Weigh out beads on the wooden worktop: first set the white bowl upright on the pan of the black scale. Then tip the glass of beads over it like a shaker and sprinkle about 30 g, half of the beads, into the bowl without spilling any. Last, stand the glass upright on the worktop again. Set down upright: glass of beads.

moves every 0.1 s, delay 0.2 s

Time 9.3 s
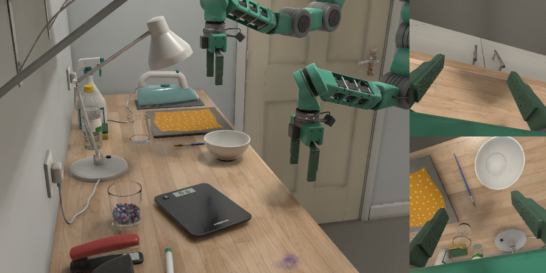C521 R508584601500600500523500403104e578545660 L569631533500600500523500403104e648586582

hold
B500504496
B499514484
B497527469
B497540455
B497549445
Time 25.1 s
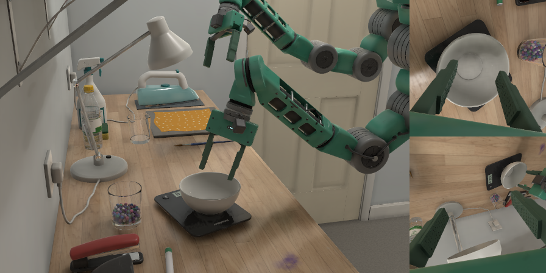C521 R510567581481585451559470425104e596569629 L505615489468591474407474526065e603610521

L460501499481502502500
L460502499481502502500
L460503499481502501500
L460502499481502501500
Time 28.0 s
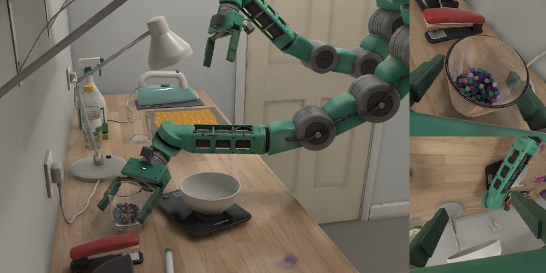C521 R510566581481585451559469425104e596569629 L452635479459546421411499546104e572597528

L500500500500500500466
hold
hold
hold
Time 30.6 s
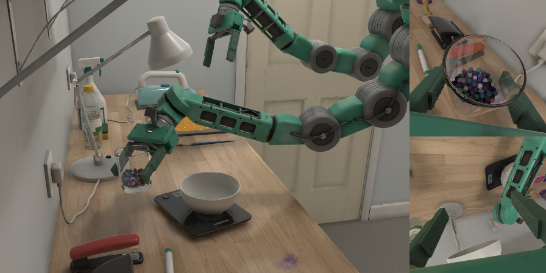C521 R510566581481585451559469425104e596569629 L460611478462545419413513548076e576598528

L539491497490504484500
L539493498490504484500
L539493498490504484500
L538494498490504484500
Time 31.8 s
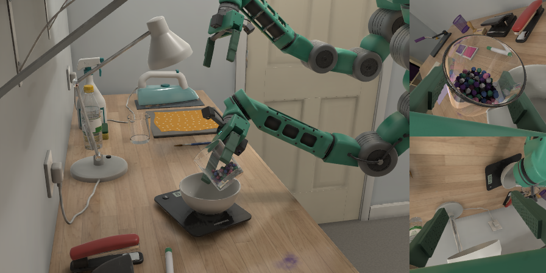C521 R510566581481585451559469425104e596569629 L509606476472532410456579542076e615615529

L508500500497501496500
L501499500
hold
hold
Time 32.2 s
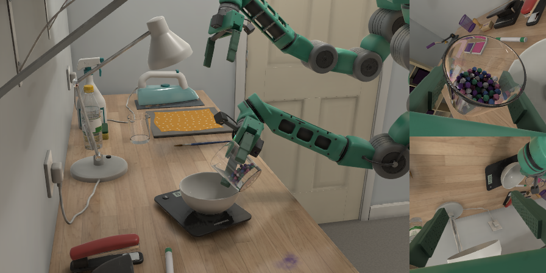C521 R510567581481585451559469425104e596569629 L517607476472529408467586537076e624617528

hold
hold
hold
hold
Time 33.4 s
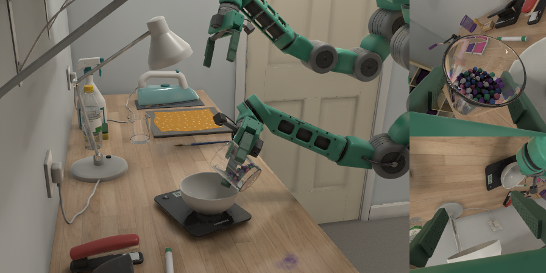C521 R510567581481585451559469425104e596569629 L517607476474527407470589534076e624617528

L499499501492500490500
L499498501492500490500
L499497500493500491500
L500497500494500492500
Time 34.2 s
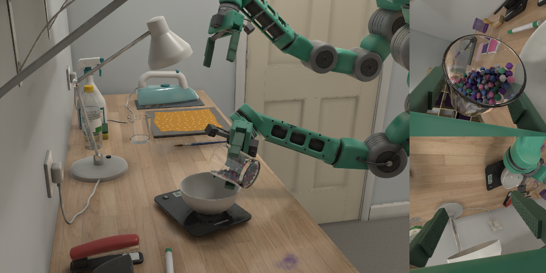C521 R510566581481585451559469425104e596569629 L517606476480514403494599516076e622616529

L494499505497500497500
L488499509
L496499502
L507499493
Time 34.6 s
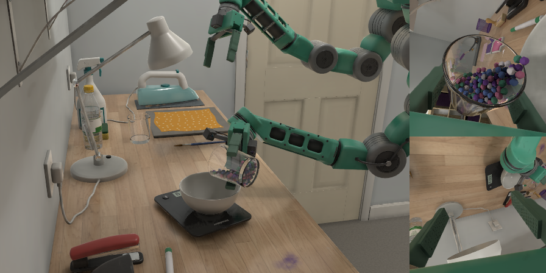C521 R510567581481585451559469425104e596569629 L515606477480510402500599511076e621616529

L504500498
L493499506
L496499503
L507499494
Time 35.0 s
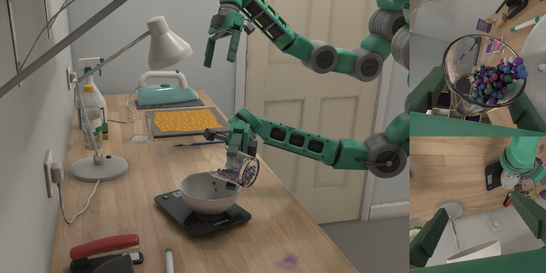C521 R511567581481585451559469425104e596569629 L516606477480510403500599511076e621616529

L504500497
L492499506
L492498506
L501499498
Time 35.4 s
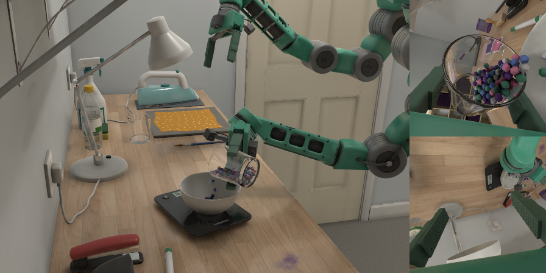C521 R511567581482585451559469425104e596569629 L516606477480510403500599510076e621616529

L506501495
hold
hold
hold
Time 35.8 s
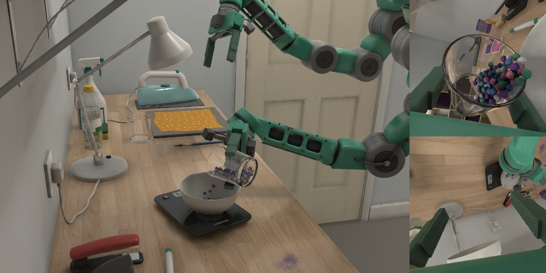C521 R510567581481585451559469425104e596569629 L516606477480510403500599511076e620616529

hold
L500499500
L500499500
hold
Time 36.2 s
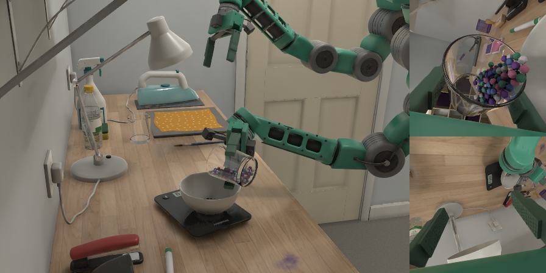C521 R510567581481585451559469425104e596569629 L515606477480510403500599511076e620616529

hold
hold
hold
L504499497
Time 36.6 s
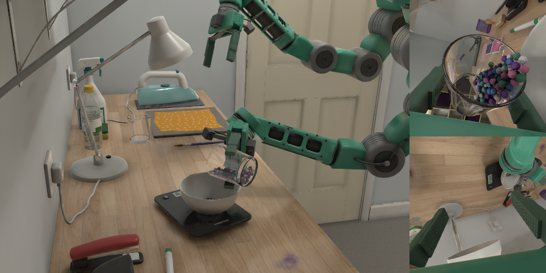C521 R510566581481585451559469425104e596569629 L515606477480510403500599511076e620616529

L506499495501500500500
L498500501
L490499508
L496499503
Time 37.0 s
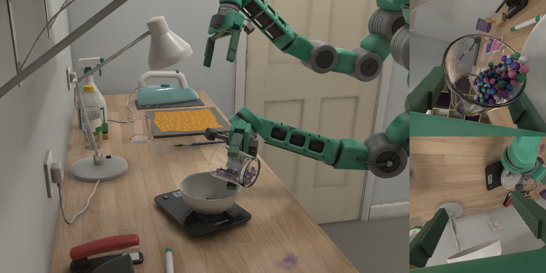C521 R510567581481585451559469425104e596569629 L517606476480511403500599512076e622617529

L507499494
L504500497
L493499506
L496499503
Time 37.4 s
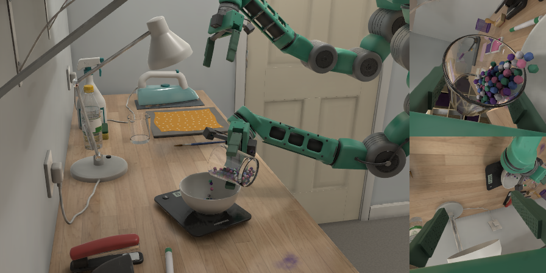C521 R510567581481585451559469425104e596569629 L517606476480511403500599512076e621616529

L506499494
L503500497
L493499506
L496499503
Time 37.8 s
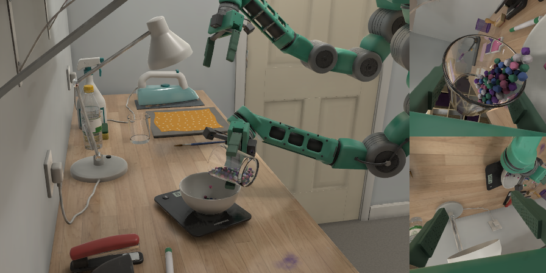C521 R510567581481585451559469425104e596569629 L517606476480511403500599512076e621616529

L507499494
L504500497
L493499505
L496498503
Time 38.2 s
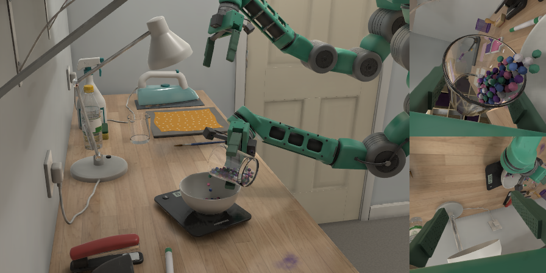C521 R510567581481585451559469425104e596569629 L517606476480511403500599512076e621616529

L507499494
L504500497
L492500506
L495498503
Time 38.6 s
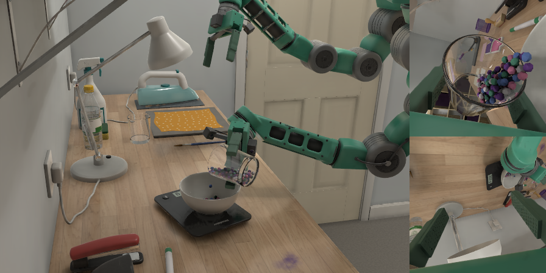C521 R510567581481585451559469425104e596569629 L517606476480511403500599512076e621616529

L507499494
L504500497
L492500506
L492498506
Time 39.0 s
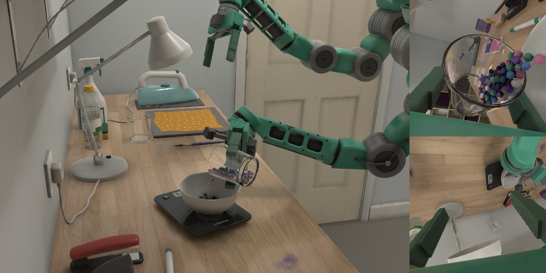C521 R510567581481585451559469425104e596569629 L517606476480511403500599512076e621616529

L502499498
hold
hold
L499499500
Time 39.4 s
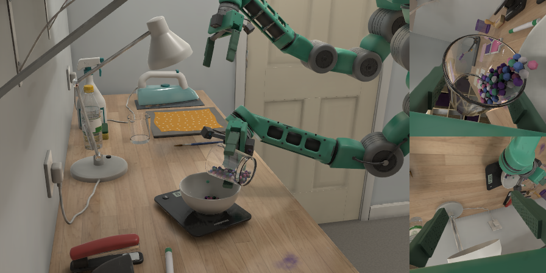C521 R510566581481585451559469425104e596569629 L515606477480512403500599512076e620616529

hold
hold
hold
L500499500
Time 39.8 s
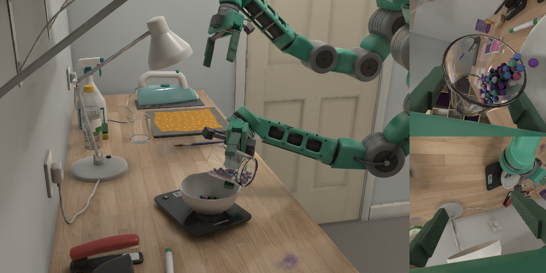C521 R510567581481585451559469425104e596569629 L515606477480511403500599512076e620616529

hold
hold
hold
hold
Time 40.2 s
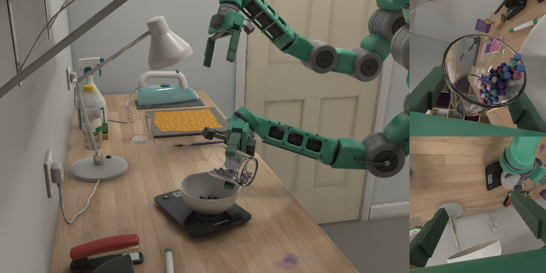C521 R510566581481585451559469425104e596569629 L516606477480511403500599512076e620616529

hold
L503499497499501500500
L504499496
L498500501
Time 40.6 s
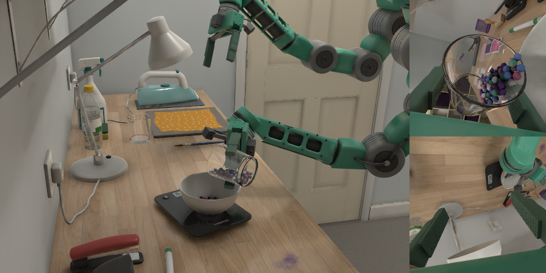C521 R510566581481585451559469425104e596569629 L516606477480511403500599512076e620616529

L491499507
L496498502
L507499494
L503500498
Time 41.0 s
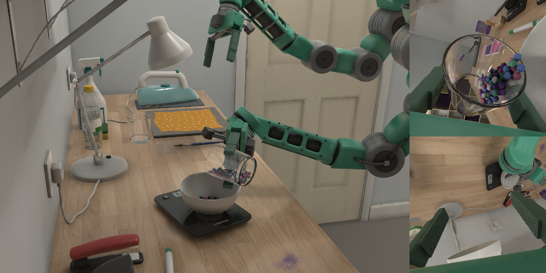C521 R510566581481585451559470425104e596569629 L514606478479511403500599511076e620616529

L493500506
L493498505
L501499498
L505500496
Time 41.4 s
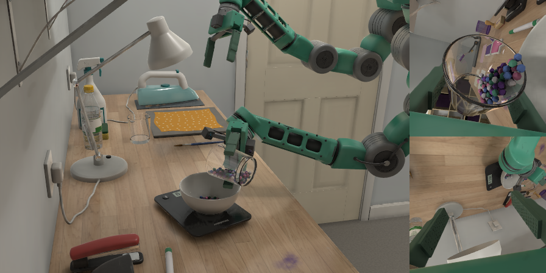C521 R510566581481585451559470425104e596569629 L514606478479511403500599511076e620616529

hold
hold
hold
hold
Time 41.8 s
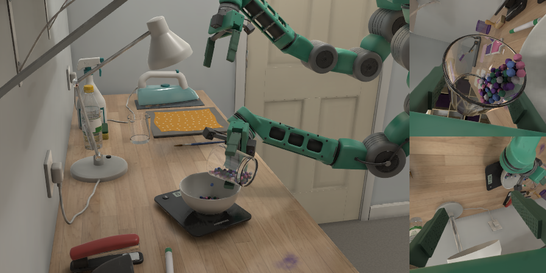C521 R510566581481585451559469425104e596569629 L515606477479511403500599511076e621616529

hold
hold
hold
L500499499500500501500
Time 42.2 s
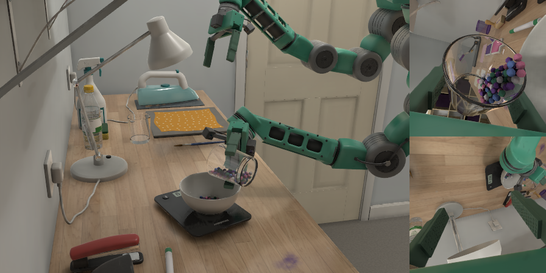C521 R510566581481585451559469425104e596569629 L515606477479511403500599511076e621616529

L502499498504499506500
L503500498509499511500
L503500498512500514500
L502500497512500515500
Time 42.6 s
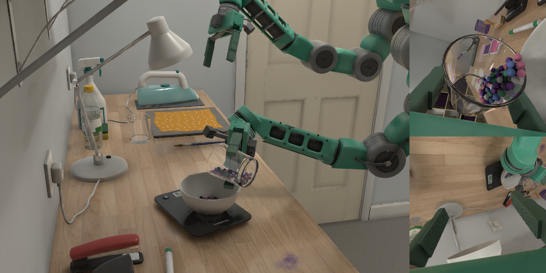C521 R510566581481585451559469425104e596569629 L516606477479514403494599515076e621616529

L499500498512499515500
L495501499512499515500
L486500500511499515500
L477499500510498516500
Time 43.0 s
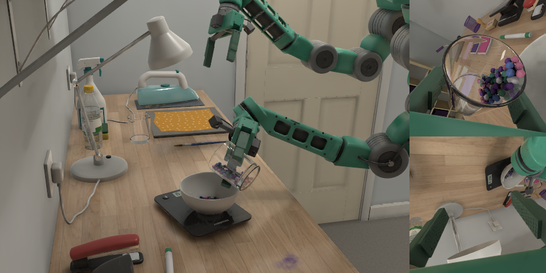C521 R510567581481585451559469425104e596569629 L516607476476526407473591532076e622616529

L467497502510496516500
L462497503510496516500
L460497503510496516500
L460498502510496516500
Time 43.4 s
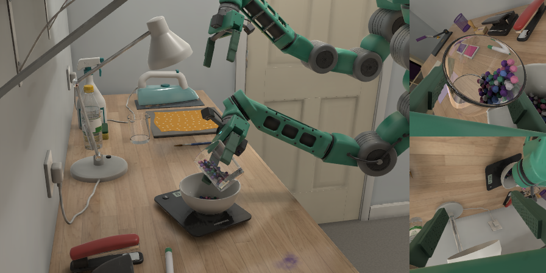C521 R510567581481585451559469425104e596569629 L505607476473534410451576543076e614615529

L459499502509496516500
L459501502509496517500
L459504503510496517500
L459506503510496517500
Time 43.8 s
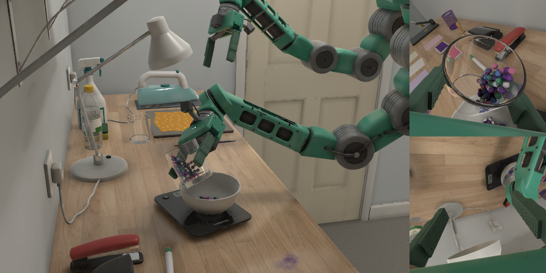C521 R510566581481585451559470425104e596569629 L488606477470539413432555548076e599611529

L459507503510496516500
L458508503510496516500
L458507502509496516500
L461508502509496516500
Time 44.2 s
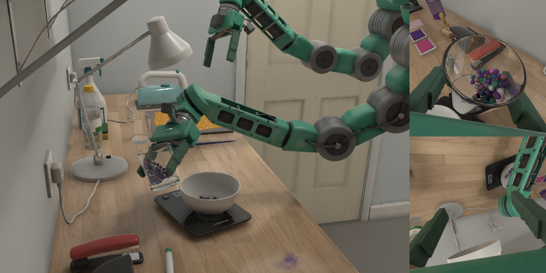C521 R510567581481585451559470425104e596569629 L471609478466544417418529549076e586605529

L467513502508497513500
L474519502506498510500
L484526502504499507500
L492532501
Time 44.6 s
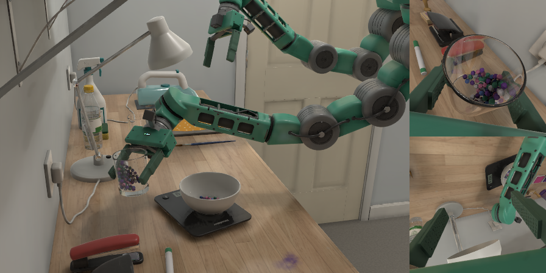C521 R510566581481585451559470425104e596569629 L455614478461546420411505546076e575597528

L498537500
L500533500
L500520500
L500507500
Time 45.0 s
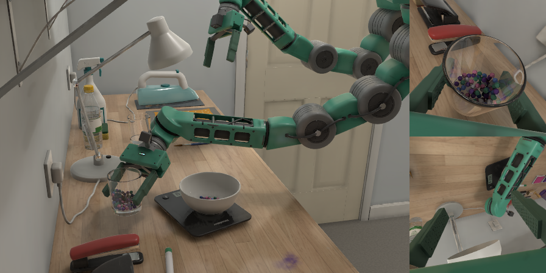C521 R510567581481585451559469425104e596569629 L452627479459546421411500546076e572596528

L499499500
hold
hold
L500499500500500501500
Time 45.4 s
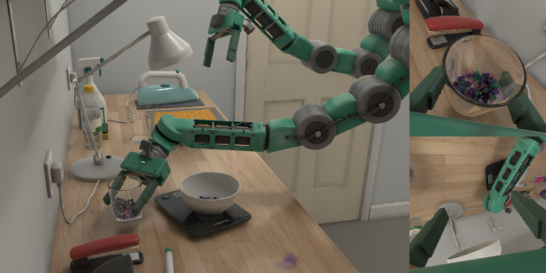C521 R510566581481585451559469425104e596569629 L452631479459546421411500546076e572596528

hold
L500501500
L499504500
L499507500
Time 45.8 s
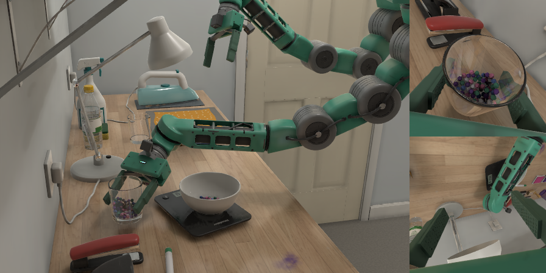C521 R510567581481585451559469425104e596569629 L452631479459546421411499546076e573597528

L499508500
L500507500500500501528
hold
hold
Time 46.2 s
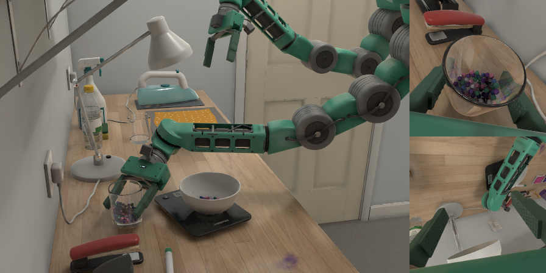C521 R510567581481585451559469425104e596569629 L452634479459546421411499546076e572597528

hold
hold
hold
hold
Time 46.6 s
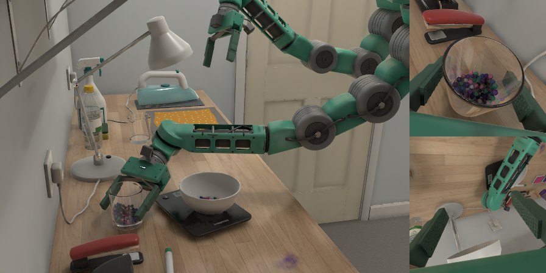C521 R510566581481585451559469425104e596569629 L452634479459545421411499546096e572597528

hold
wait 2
L503488506
L506475512
L508466515
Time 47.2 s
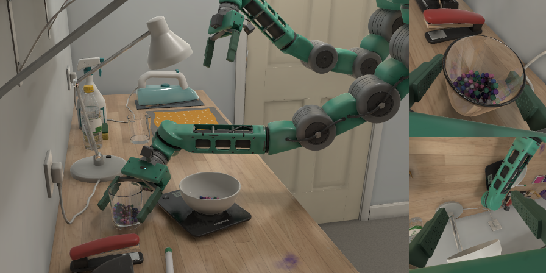C521 R510566581481585451559469425104e596569629 L452634479459545421411499546104e573597528

L510465513
L513460509
L518457505
L525457500
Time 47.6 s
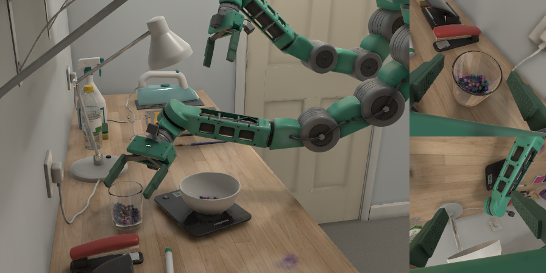C521 R510566581481585451559469425104e596569629 L456620485458545421411499546104e576599530

L528461497
L519477496
L507491498
hold
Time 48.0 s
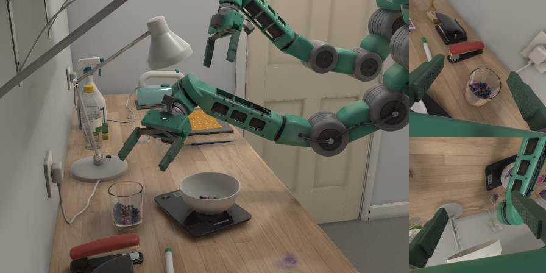C521 R510567581481585451559469425104e596569629 L466603485458545421411498546104e582602530

hold
hold
hold
L500501499
hold
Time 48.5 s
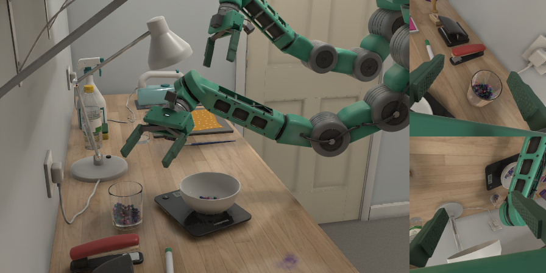C521 R510566581481585451559469425104e596569629 L467602484459545421411499546104e583602530

L500501500
hold
hold
hold
hold
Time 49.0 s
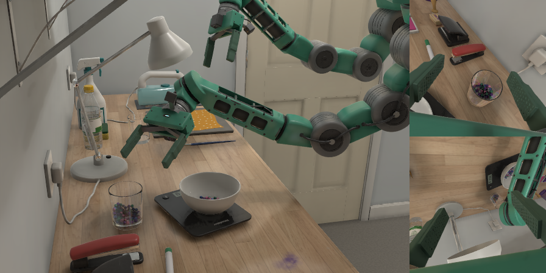C521 R510566581481585451559469425104e596569629 L467603484459545421411499546104e583602530

hold
hold
hold
hold
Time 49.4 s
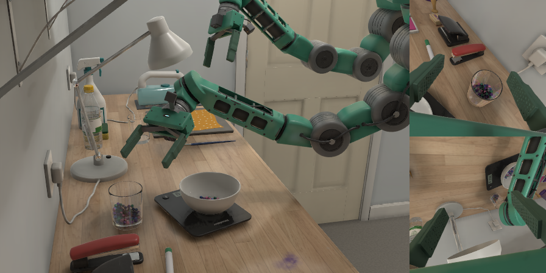C521 R510566581481585451559469425104e596569629 L467603484459545421411499546104e583602530

hold
hold
hold
hold
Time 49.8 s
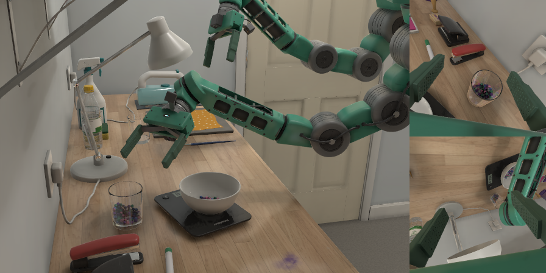C521 R510566581481585451559469425104e596569629 L467603484459545421411499546104e583602530

done
